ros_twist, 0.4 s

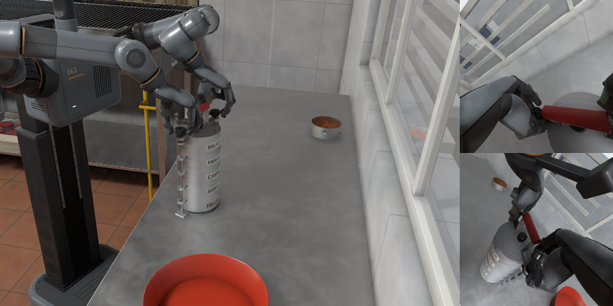R 572 -113 269, 0 0 -100, 75 66 0, 30, tips 17 23 124, 26 69 125, 6 70 124, -13 40 66. L 580 35 269, 0 0 -100, -79 -61 0, 29, tips 17 -24 124, 26 -70 125, 6 -70 125, -13 -41 67. Base. Camera 1217 -935 764, -45 75 -47, 85 53 3

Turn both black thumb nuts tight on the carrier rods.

right_twist: {linear: {x: 0.001, y: 0.000, z: -0.001}, angular: {x: 0.00, y: 0.00, z: -0.04}}
right_gripper: {position: 0.011}
right_thumb: {thumb_x: 0.002, thumb_y: 0.031, thumb_z: -0.010}
right_index: {index_x: -0.001, index_y: -0.014, index_z: -0.005}
right_middle: {middle_x: 0.000, middle_y: -0.012, middle_z: -0.005}
right_ring: {ring_x: 0.000, ring_y: 0.000, ring_z: 0.000}
left_twist: {linear: {x: -0.001, y: -0.001, z: -0.001}, angular: {x: 0.00, y: 0.00, z: -0.08}}
left_gripper: {position: 0.006}
left_thumb: {thumb_x: 0.003, thumb_y: -0.040, thumb_z: -0.012}
left_index: {index_x: -0.003, index_y: 0.020, index_z: -0.005}
left_middle: {middle_x: 0.000, middle_y: 0.016, middle_z: -0.007}
left_ring: {ring_x: 0.000, ring_y: 0.000, ring_z: -0.005}
cmd_vel: {linear: {x: 0.000, y: 0.000}, angular: {z: 0.000}}
